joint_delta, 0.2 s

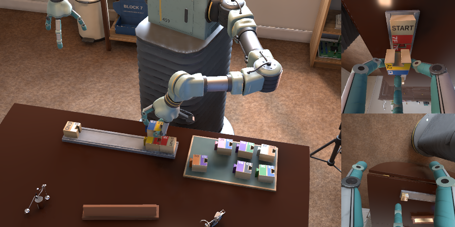R joints 106 60 -79 112 -128 142 91, 412 -321 267, 0 0 -100, 0 100 0, 142, tips 0 -82 147, 71 41 147, -71 41 147. L joints 85 48 -85 101 -105 80 76, 530 166 112, 12 -43 -90, 68 69 -24, 47, tips 0 34 146, 29 -17 146, -23 -14 145. Torso joints 264. Base. Camera 1451 795 1238, -62 -37 -69, -52 85 0

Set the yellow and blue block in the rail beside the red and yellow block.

R500500501501500500500500 L485426502449477477542486t500487497i486514493m509505496 B500500500
